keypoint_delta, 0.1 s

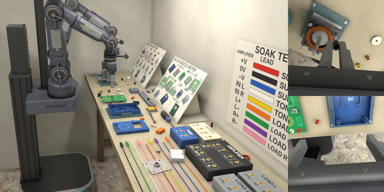R -169 478 1553, 0 100 0, 29 0 -96, 110. L -209 492 2049, -1 100 0, 64 1 -77, 11. Base. Camera 646, 1 34 94, 100 -3 0

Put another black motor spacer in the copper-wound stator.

L500504500493501508508501491 B500500500
